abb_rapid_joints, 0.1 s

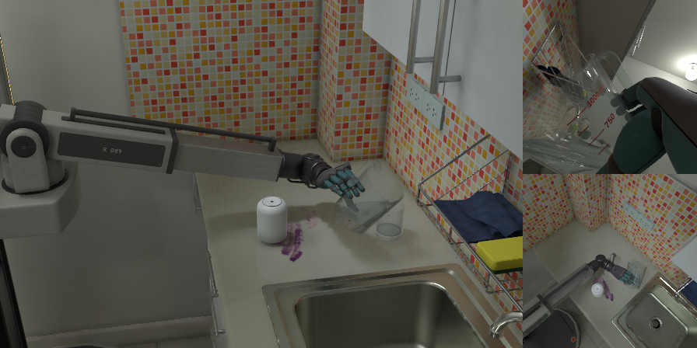R joints -4 75 270 78 86 -59, 838 -171 154, 32 -84 -43, -11 -49 87, 93, tips 14 -14 121, 21 102 120, 4 99 124, -13 96 120, -27 93 103. Torso joints 685. Camera 360 -1505 956, 15 87 -46, 98 -18 -1
MoveAbsJ [-3.8,75.0,269.9,78.4,86.0,-59.2], vmax, fine, tool0;
g_MoveTo 93.1;
Set_thumb [14.2,-13.8,121.1];
Set_index [20.6,101.6,119.6];
Set_middle [3.8,98.6,123.7];
Set_ring [-12.8,96.4,120.0];
Set_little [-27.5,93.1,102.6];
Set_torso [684.7];

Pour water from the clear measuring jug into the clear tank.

MoveAbsJ [-3.8,75.0,270.5,77.7,85.9,-60.4], vmax, fine, tool0;
g_MoveTo 84.0;
Set_thumb [14.9,21.2,122.1];
Set_index [19.8,80.6,123.6];
Set_middle [4.4,85.8,123.9];
Set_ring [-11.7,91.5,120.5];
Set_little [-27.5,93.2,103.0];
